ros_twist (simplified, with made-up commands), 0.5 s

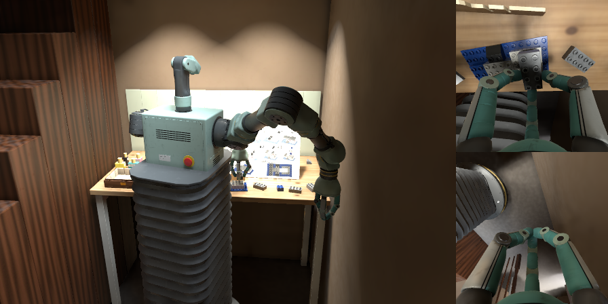R -21 -571 168, 0 0 -100, -60 -80 0, 0, tips 0 -5 146, 5 6 147, -8 6 147. L 398 -102 76, 0 0 -100, 69 -73 0, 31, tips 0 25 146, 22 -13 147, -17 -10 145. Base. Camera -1164 -656 810, 87 34 -34, 36 -93 -1

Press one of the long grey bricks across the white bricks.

right_twist: {linear: {x: 0.000, y: 0.000, z: 0.000}, angular: {x: 0.00, y: 0.00, z: 0.00}}
right_gripper: {position: 0.000}
right_thumb: {thumb_x: 0.000, thumb_y: 0.000, thumb_z: 0.000}
right_index: {index_x: 0.000, index_y: 0.000, index_z: 0.000}
right_middle: {middle_x: 0.000, middle_y: 0.000, middle_z: 0.000}
left_twist: {linear: {x: -0.002, y: -0.014, z: -0.007}, angular: {x: 0.00, y: 0.00, z: 0.04}}
left_gripper: {position: 0.016}
left_thumb: {thumb_x: 0.000, thumb_y: 0.000, thumb_z: 0.000}
left_index: {index_x: 0.000, index_y: 0.000, index_z: 0.000}
left_middle: {middle_x: 0.000, middle_y: 0.000, middle_z: 0.000}
cmd_vel: {linear: {x: 0.000, y: 0.000}, angular: {z: 0.000}}
